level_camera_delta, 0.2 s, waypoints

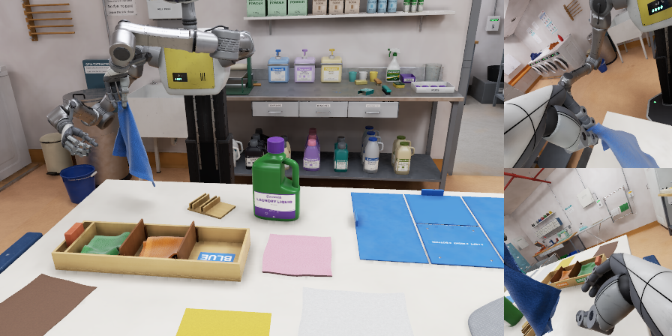R -637 530 1498, 88 44 -17, -19 -1 -98, 32, tips 15 27 134, 25 75 135, 6 75 135, -11 75 131. L -469 354 1435, -1 100 0, 66 1 -75, 0, tips 17 -41 135, 26 -54 136, 7 -54 136, -11 -51 132. Base. Camera 746, -1 40 92, 100 4 0

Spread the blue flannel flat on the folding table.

R513496478500476501499t500500500i500500500m500500500r500500500 L501499501500529499501t503475490i495514494m499509495 B500500500
